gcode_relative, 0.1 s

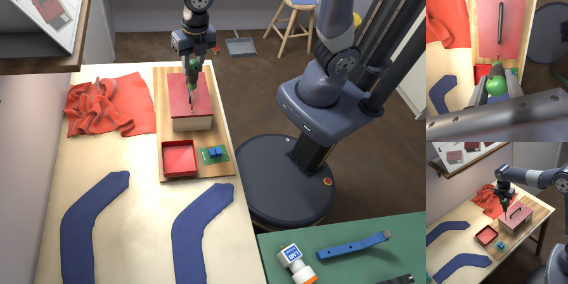R 495 -158 287, 1 -2 -100, -100 8 -1, 32. Base. Camera 857 418 843, -38 -47 -80, -83 55 8

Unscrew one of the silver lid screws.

G91 G1 X-1.0 Y-1.2 Z-0.6 A0.1 B-0.2 C-12.7 S0.7
